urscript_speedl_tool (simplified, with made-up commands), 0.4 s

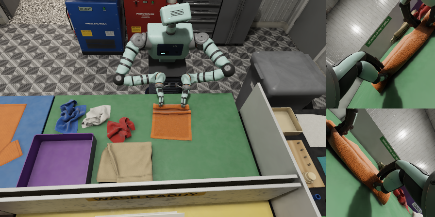R 36 1123 832, -3 81 -58, 6 -58 -81, 16, tips 13 27 103, 18 55 105, 4 57 105. L 196 1125 830, -3 81 -58, 15 58 80, 10, tips 13 -29 104, 18 -52 105, 4 -53 105. Base. Camera 1953, 4 81 58, 100 -5 0

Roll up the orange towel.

right: speedl(in_tool([0.000, 0.006, -0.015, 0.52, 0.06, 0.00]), a=5)
right: rq_move(214)
right: set_thumb([0.000, 0.003, 0.000])
right: set_index([0.000, -0.003, 0.000])
right: set_middle([0.000, -0.003, 0.000])
left: speedl(in_tool([-0.002, -0.006, -0.015, -0.51, 0.05, -0.01]), a=5)
left: rq_move(239)
left: set_thumb([0.000, -0.006, -0.002])
left: set_index([0.000, 0.003, -0.001])
left: set_middle([0.000, 0.003, 0.000])
set_base([0.000, 0.000, 0.000])
